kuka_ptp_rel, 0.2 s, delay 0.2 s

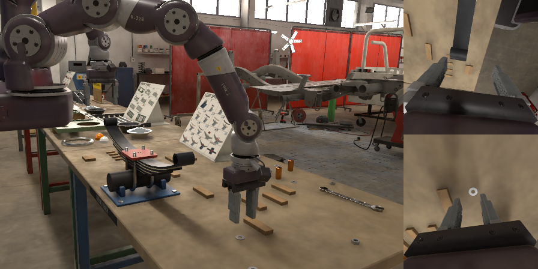R joints 29 62 27 63 1 29 -119, 468 -410 60, 1 1 -100, -100 1 -1, 40. L joints 22 2 41 109 0 29 67, 338 301 266, 0 0 -100, -100 1 0, 94. Torso joints 856. Base. Camera -48 -1035 425, 52 83 -20, 85 -53 2

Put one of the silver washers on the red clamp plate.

R: PTP_REL {A1 0.36, A2 3.57, A3 -0.06, A4 -2.23, A5 0.06, A6 -1.27, A7 -0.43}
R: GRIP(36.2)
L: PTP_REL {A1 -0.04, A2 0.02, A3 -0.01, A4 -0.02, A5 -0.02, A6 0.01, A7 0.05}
